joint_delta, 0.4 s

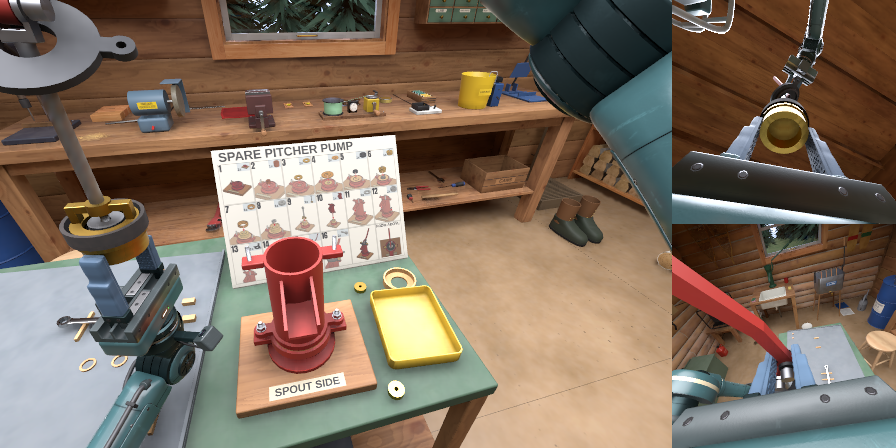R joints 119 9 -73 62 -38 63 -32, 435 150 561, -9 91 -41, 100 10 1, 21. L joints 15 13 -24 94 16 77 -103, 421 164 298, 0 -5 100, 98 -20 -1, 59. Torso joints 411. Base. Head -11 34. Camera 117 -17 507, 81 -16 -57, -20 -98 0

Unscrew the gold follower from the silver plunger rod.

R500503503502504497502479 L556593381502618541908491 B500500500 E500500
